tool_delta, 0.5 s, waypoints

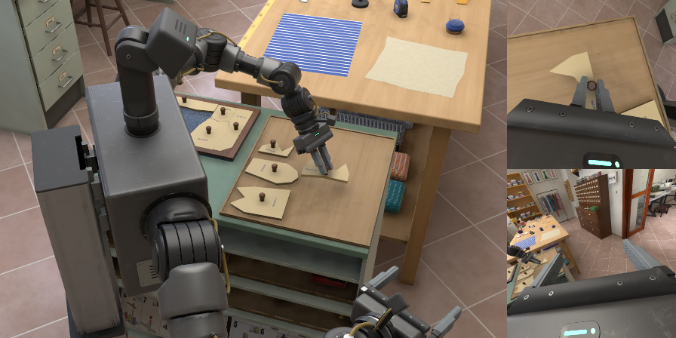R 275 839 672, 70 14 70, 71 -1 -71, 110. L 207 1199 1417, 41 81 -41, -70 0 -71, 17. Base. Camera 2087, 0 65 76, 100 0 0

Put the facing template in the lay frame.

R500500500 L418498441537500447483 B500500500
